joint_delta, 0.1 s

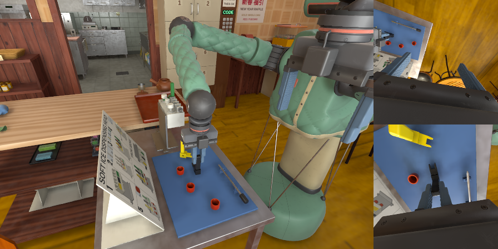R joints 108 16 -113 99 -76 70 -3, 729 103 72, 0 0 -100, -99 16 0, 17. L joints 135 61 -115 108 114 -98 44, 674 389 366, 0 0 -100, 0 100 0, 110. Torso joints 446. Base. Camera 993 564 519, -37 -78 -50, -91 42 1

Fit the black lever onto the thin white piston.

R514519510532503510478483 L501500500501500500501500 B500500500
